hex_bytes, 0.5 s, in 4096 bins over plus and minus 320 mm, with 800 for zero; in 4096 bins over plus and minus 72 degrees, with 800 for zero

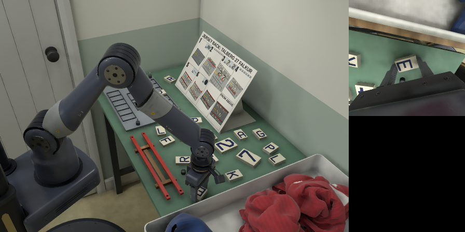R 84 905 751, 0 100 1, -58 1 -81, 56. Base. Camera 925, 0 61 79, 100 0 0

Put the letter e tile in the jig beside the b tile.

7F07F278A7FF7FD7F4972800800800
